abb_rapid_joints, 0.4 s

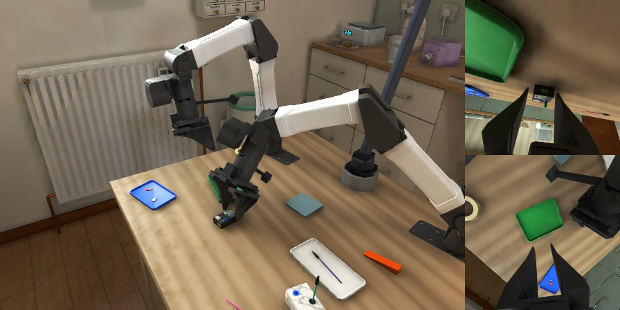R joints -11 10 96 77 71 21, 330 -282 128, 0 33 -94, 54 79 28, 29. L joints 59 49 62 47 121 51, 389 -124 19, 61 0 -79, 1 100 0, 50. Camera 856 426 617, -56 -66 -51, -76 65 0
T_ROB_R: MoveAbsJ [-11.1,9.8,96.3,77.4,71.1,20.9], vmax, fine, tool0;
T_ROB_R: g_MoveTo 29.2;
T_ROB_L: MoveAbsJ [58.6,48.8,61.8,47.1,121.5,51.3], vmax, fine, tool0;
T_ROB_L: g_MoveTo 50.0;

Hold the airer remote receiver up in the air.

T_ROB_L: MoveAbsJ [58.4,49.0,61.8,46.5,121.4,51.1], vmax, fine, tool0;
T_ROB_L: g_MoveTo 24.3;
